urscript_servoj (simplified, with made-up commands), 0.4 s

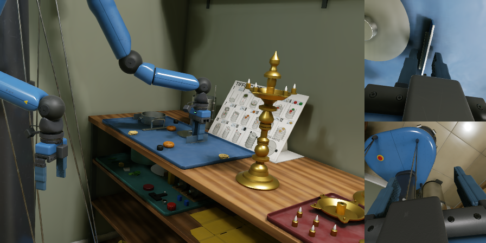R joints 0 -36 111 0 -74 0, 190 -216 842, 0 0 -100, 0 -100 0, 94. L joints 21 21 61 0 -83 28, 522 386 873, 0 0 -100, 75 -66 0, 28. Torso joints 836. Base. Camera 785 -1124 1308, -21 95 -24, 97 24 8
right: servoj([-0.0011, -0.6361, 1.9339, -0.0044, -1.3002, 0.0025])
right: rq_move(0)
left: servoj([0.3689, 0.3667, 1.0718, 0.0010, -1.4415, 0.4816])
left: rq_move(180)
set_torso([0.836])
set_base([0.000, 0.000, 0.0000])

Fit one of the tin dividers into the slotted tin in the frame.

left: servoj([0.3689, 0.3656, 1.0740, 0.0009, -1.4428, 0.4816])
left: rq_move(255)
set_base([0.000, 0.000, 0.0003])
